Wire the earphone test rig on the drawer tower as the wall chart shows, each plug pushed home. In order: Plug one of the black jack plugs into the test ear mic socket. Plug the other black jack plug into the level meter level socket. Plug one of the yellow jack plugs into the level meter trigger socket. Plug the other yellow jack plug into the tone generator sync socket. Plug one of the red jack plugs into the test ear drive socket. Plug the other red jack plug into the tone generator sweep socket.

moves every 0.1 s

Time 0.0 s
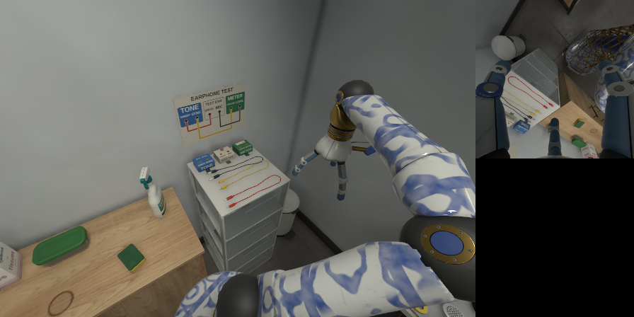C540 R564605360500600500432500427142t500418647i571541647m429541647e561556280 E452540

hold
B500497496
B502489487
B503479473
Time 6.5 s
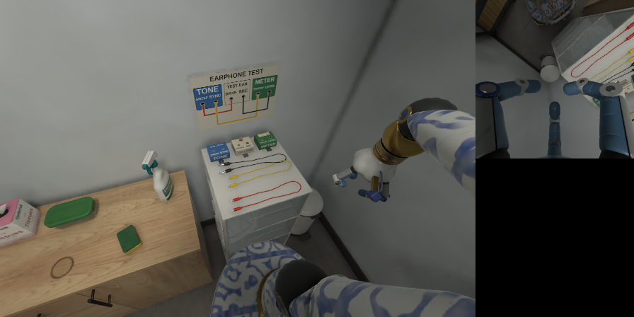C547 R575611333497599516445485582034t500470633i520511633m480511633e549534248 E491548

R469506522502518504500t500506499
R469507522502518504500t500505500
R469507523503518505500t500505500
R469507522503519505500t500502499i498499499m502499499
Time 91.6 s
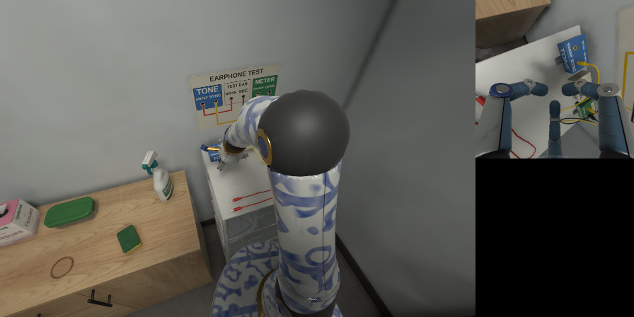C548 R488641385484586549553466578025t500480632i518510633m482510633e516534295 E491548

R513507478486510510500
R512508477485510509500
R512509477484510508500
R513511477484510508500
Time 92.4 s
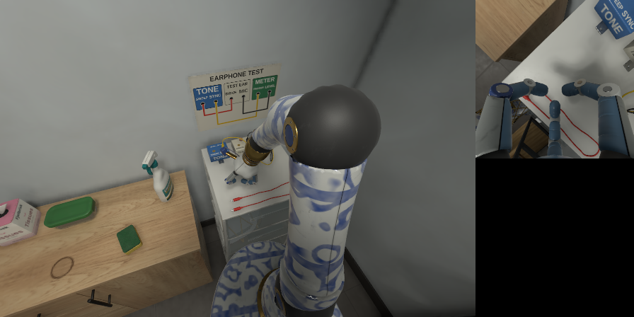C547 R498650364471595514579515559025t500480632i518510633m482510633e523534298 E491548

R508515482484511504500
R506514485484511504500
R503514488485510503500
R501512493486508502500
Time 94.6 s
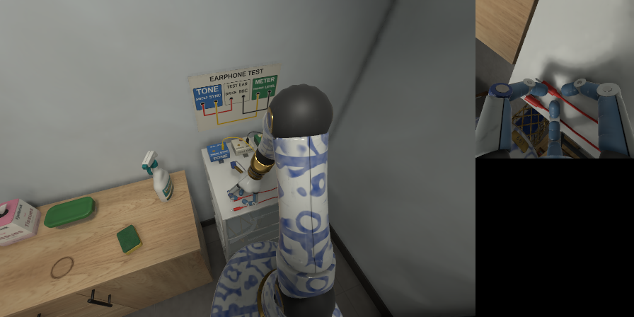C547 R500670355465593489588537531024t500479632i517510632m482510632e521544317 E491548

Rt500503500i498499500m502499500
Rt500505500i496498500m504498500
hold
Ri496498500m504498500
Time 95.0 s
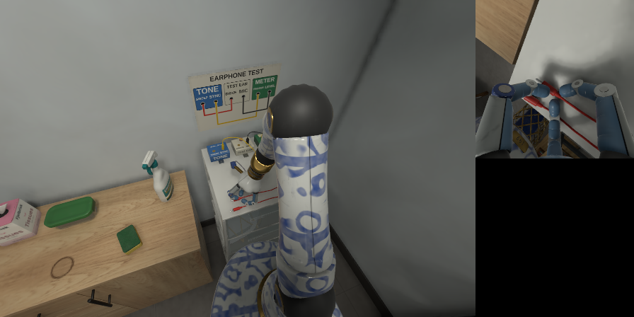C547 R500670355465593489588537531018t500483631i515508632m485508632e521544317 E491548

Rt500502501i496498500m504498500
Rt500502501i496498500m504498500
Rt500502502i496498500m504498500
Rt500502502m504498500
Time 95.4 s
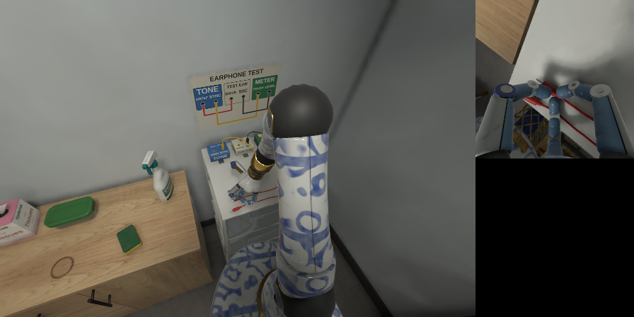C547 R500669355465593489588537531009t500486630i510506633m489506632e521544317 E491548

Rt500502502
Rt500502502i500499500
Rm500501500
Rt500502502
hold
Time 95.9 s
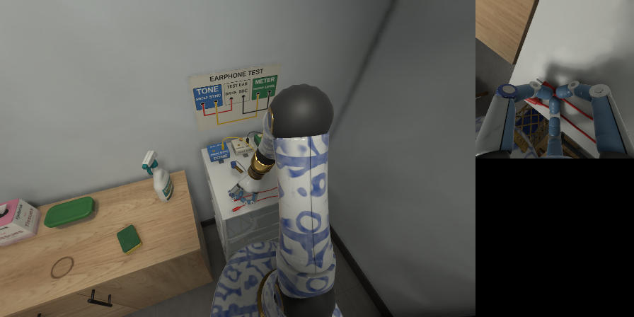C547 R500669355465593489588537531007t500488630i510505633m490506633e521543317 E491548

Rt500502503
Rt500498502i497499499m502499499
Rt500499501i494497497m505497497
Rt500499501i494497496
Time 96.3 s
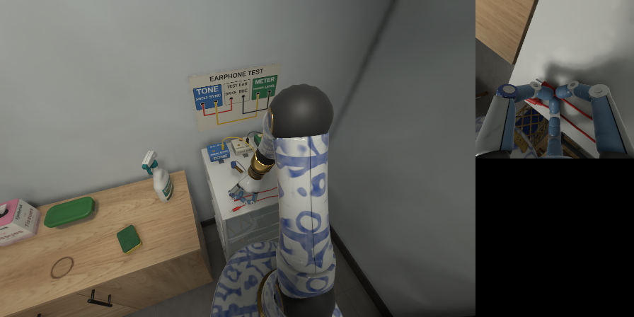C547 R500669355465593489588537531006t500489629i510505633m490505633e521544317 E491548

Rm505497497
hold
hold
R499501499
R499499499t500502501i492497495m508496495
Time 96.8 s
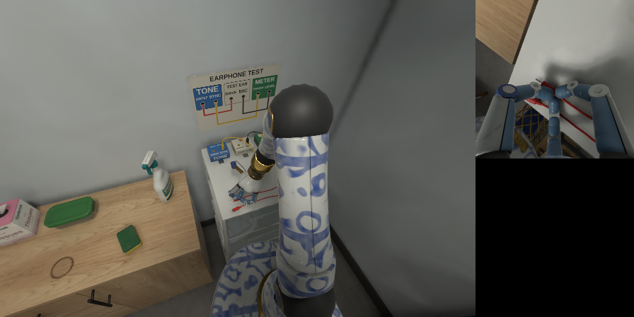C548 R500669355465593489588537531005t500489629i509504633m491504633e521543317 E491548

R499496500t500503500i490495493m510495493
R500492500t500504499i489495492m511495492
R500489500t500504499i488495491m512495491
R500487500i488495491
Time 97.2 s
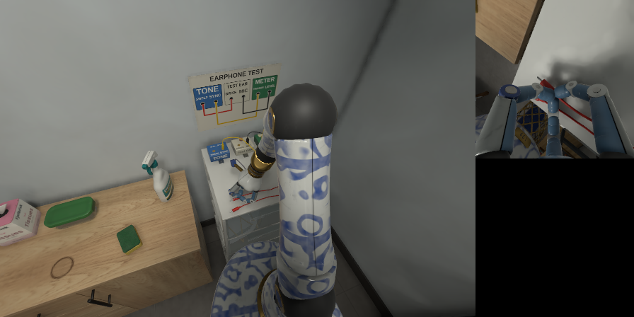C548 R500667355465593489588537531002t500492629i509503632m491503633e521542315 E491548

R500487500t500503499
R500488500m512495491
R500492500
Rt500503499
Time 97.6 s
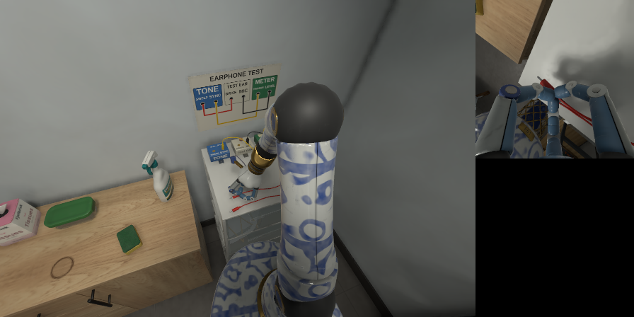C547 R500662355465593489588537531001t500492629i509503632m491502633e521540311 E491548

hold
hold
hold
hold
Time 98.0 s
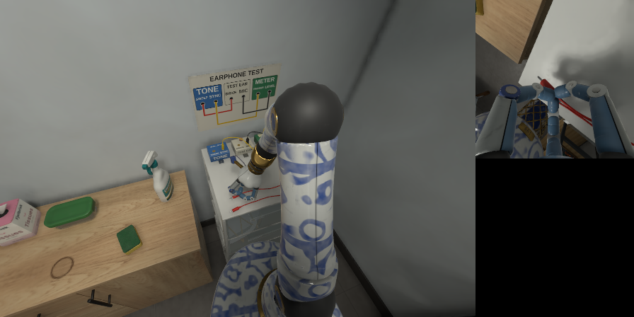C548 R500662355465593489588537531001t500492629i509503632m491502633e521540311 E491548

hold
hold
hold
R500495501
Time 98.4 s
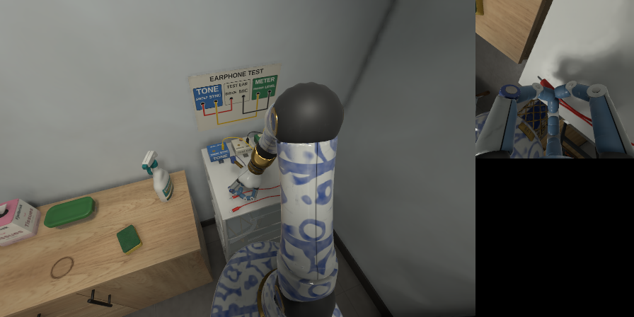C548 R500662355465593489588537531001t500492629i509503632m491502633e521540311 E491548

R500490503501499500500
R500484506507495500500
R500480509512491500500
R501479511515488500500
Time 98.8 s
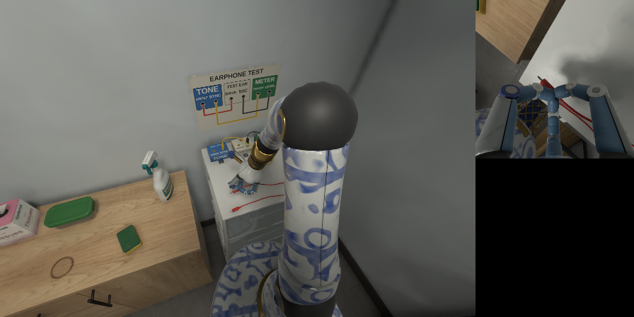C547 R500655358466594497585532542001t500492629i509503632m491502633e523537306 E491548

R501481513515488500500
R501483515515488499500
R500484516515488498500
R500486518515488497500
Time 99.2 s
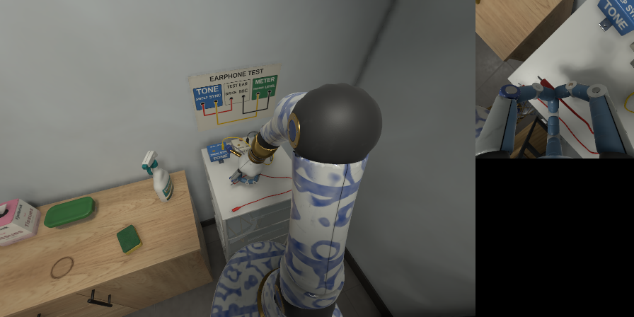C548 R500648365467594511575519563001t500492629i509503632m491502633e525534299 E491548

R501487520515488497500
R501489521515488496500
R501490522515488496500
R500492523515488495500
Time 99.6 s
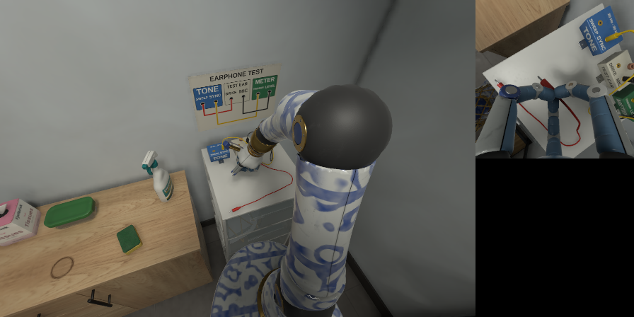C548 R501643374469592525563500577001t500492629i509503632m491502633e526533297 E491548

R501493524515489494500
R500495524515489494500
R500496524515489494500
R500497525515489493500
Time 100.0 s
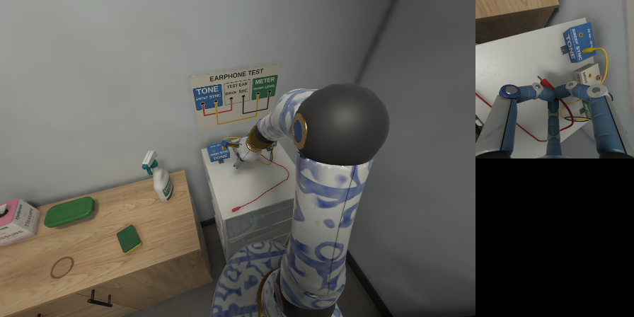C548 R501641385472587540549477584001t500492629i509503632m491502633e526534298 E491548

R500498526514490492500
R500499526514490492500
R500500526514490491500
R500500525514490491500
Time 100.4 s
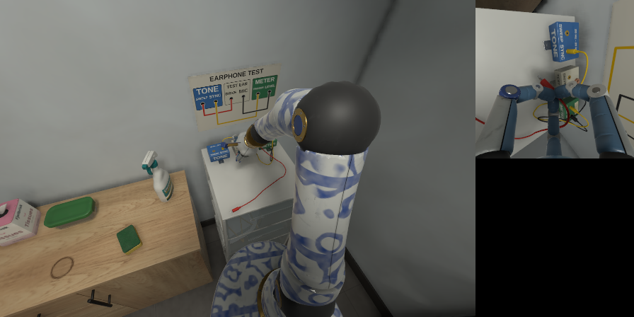C548 R501641397476581553532455584001t500492629i509503632m491502633e527535303 E491548

R498501525514490490500
R499502525514490489500
R498503525514491489500
R498503524513491489500
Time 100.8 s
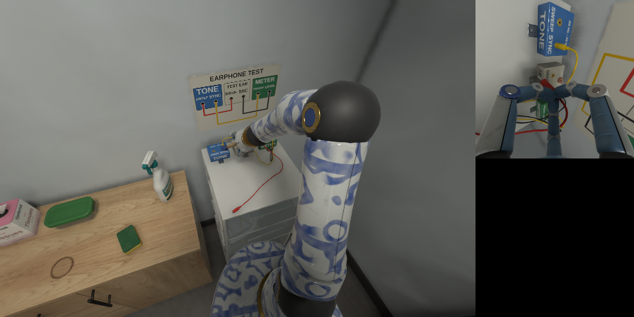C548 R500642407480574565512436576001t500492629i509503632m491502633e533539310 E491548

R497504523513492489500
R497505522513492488500e512514522
R497506520512493489500e509514521
R497506518508496493500
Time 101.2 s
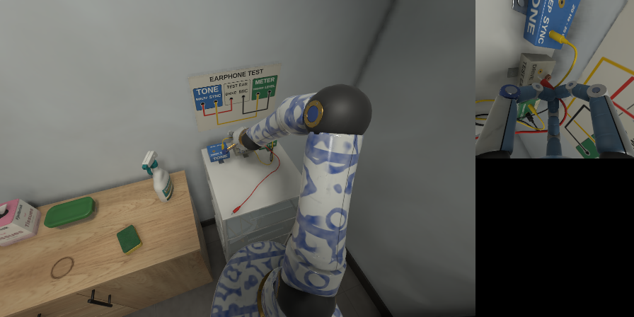C548 R500644416483566574494425566001t500492629i509503632m491502633e537545319 E491548

R496505515
R498504510
R499502506
R499501503
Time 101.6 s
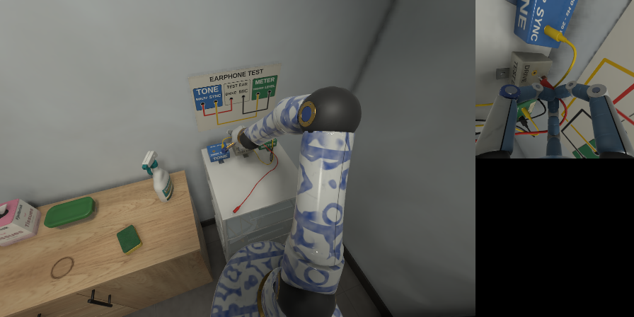C548 R499646421484564575492423563001t500492629i509503632m491502633e536548323 E491548

R500501501500499500500
hold
hold
hold
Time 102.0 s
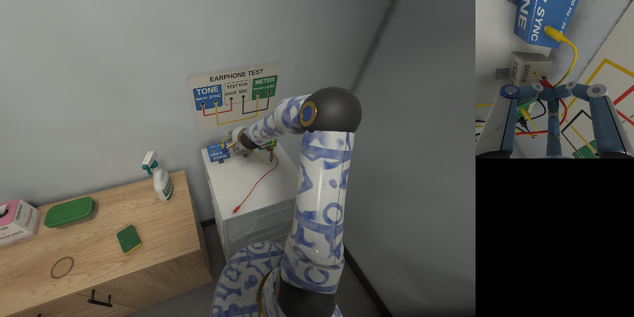C548 R499646421483564575491423563001t500492629i509503632m491502633e537548323 E491548

hold
hold
R500504501500499499500
R500508502500499498500
R501508503
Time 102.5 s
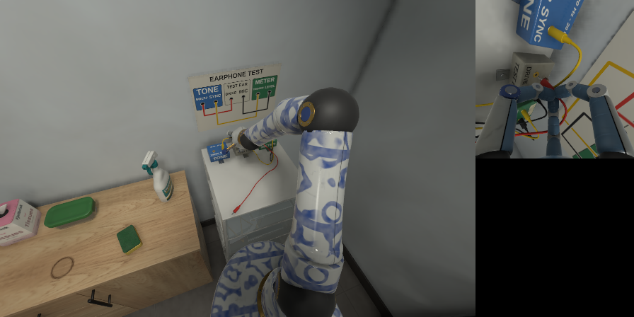C548 R499648421484564575489423563001t500492629i509503632m491502633e536549325 E491548

R502506504
R502505504
R502505504
R501504503
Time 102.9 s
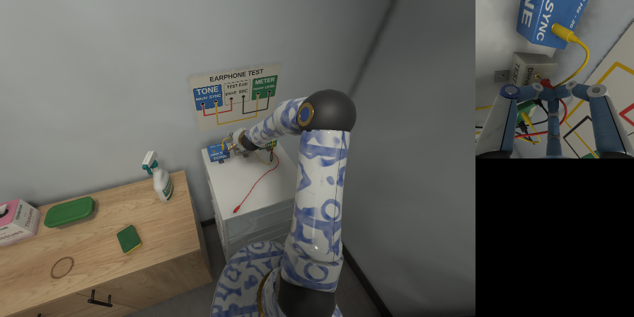C548 R500650423484564575489423563001t500492629i509503632m491502633e537551327 E491548

R501503501
R500502500500499500500
R500502499
hold
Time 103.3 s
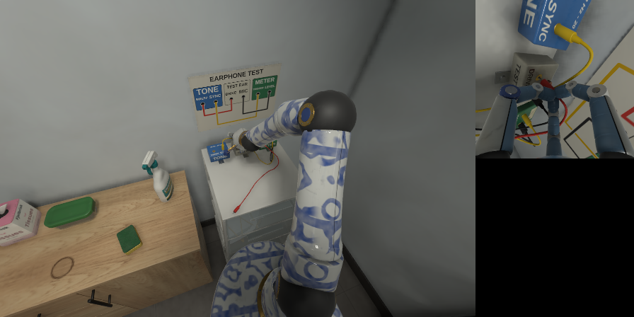C548 R499651423483564575489423563001t500492629i509503632m491503633e538552328 E491548

hold
R500501500
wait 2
R500503498t500505498i485494489m515494489
R500505497t500506497i485493488m515494488
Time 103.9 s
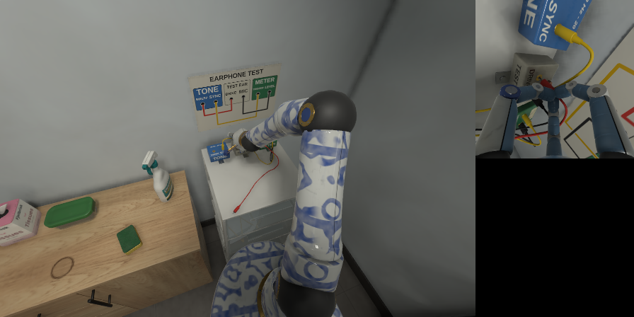C548 R499651423483564575489423563001t500492629i509503632m491503633e538552328 E491548

R500507498m516493488
R500508499i484492488
R500509500
R500510500
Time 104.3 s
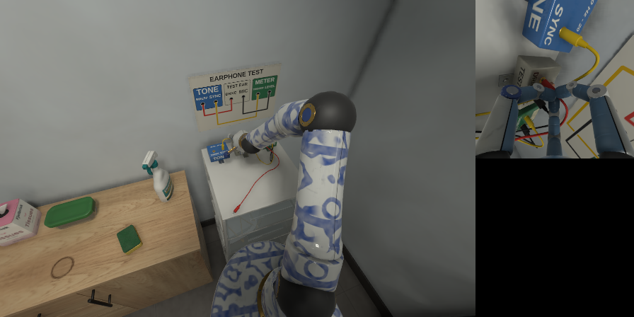C547 R500653423483564575489423563001t500493629i509504633m491504633e539553329 E491548

R500512500t500505497i484492487m516492487
R500510500
R500511500t500505497
R500510500
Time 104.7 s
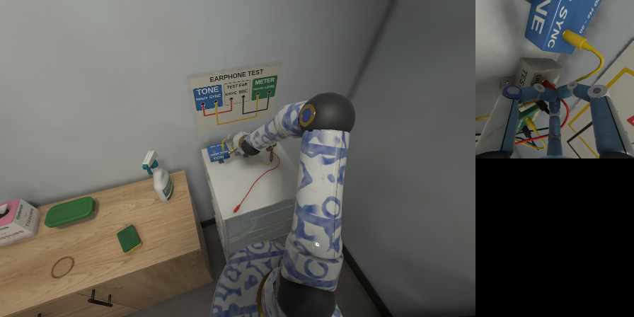C547 R499654423483563576489423562001t500495629i509505633m491505633e539554330 E491548

R500506501
R500502501
R500498501
R500495501
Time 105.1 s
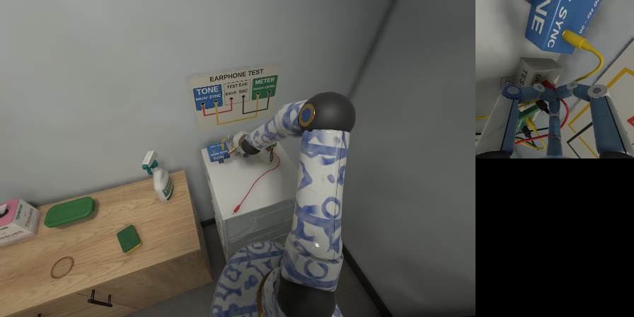C548 R500654422483564575489423563001t500494629i509504633m492504633e539553329 E491548

R500495501
Rt500506496i483492487
hold
hold
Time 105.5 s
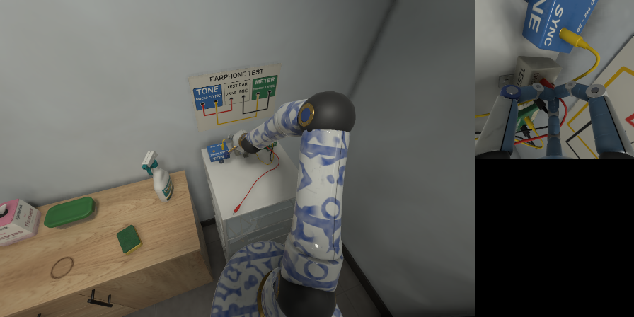C548 R499653423483564575489423563001t500493630i508502634m492502633e538553328 E491548

Rm517493487
hold
Rt500507495i483493486
Rt500506496i485494487m515494487
Rt500500499i493499493m507499493
Rt500491502i504505498m496505498
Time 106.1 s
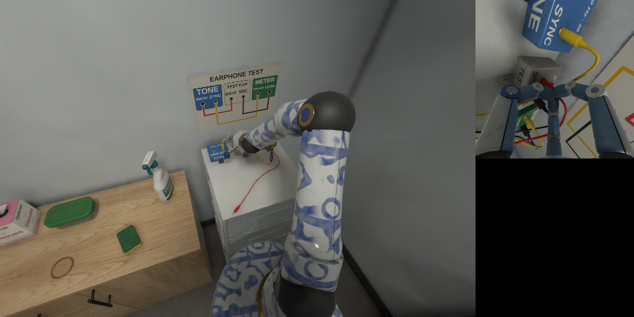C548 R499653423483564575489423563001t500492630i509502633m492502633e538553328 E491548

Rt500488503i509508499m491508499
Ri510509500m490509500
Ri507505501m493505501
Rt500498500
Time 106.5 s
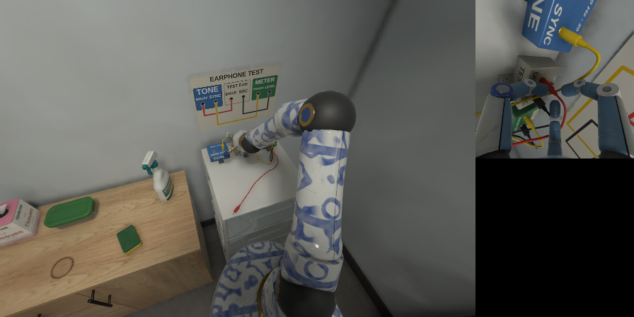C548 R499653423483564575489423563024t500480633i517510632m483510632e538553328 E491548

R500500499m499500501
R501499497
R502496493
R503493489
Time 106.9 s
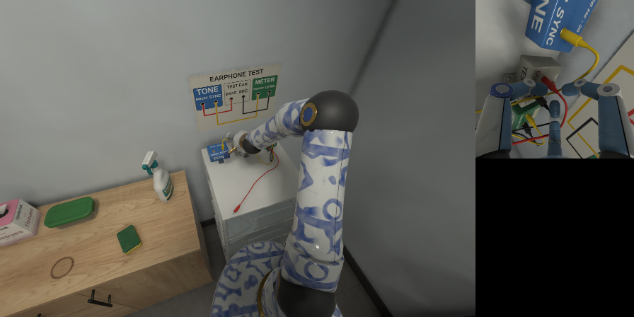C548 R500652421483564575489423563025t500480633i518510632m482510633e539552327 E491548

R503490486
R503490485
R503491486
R502494489
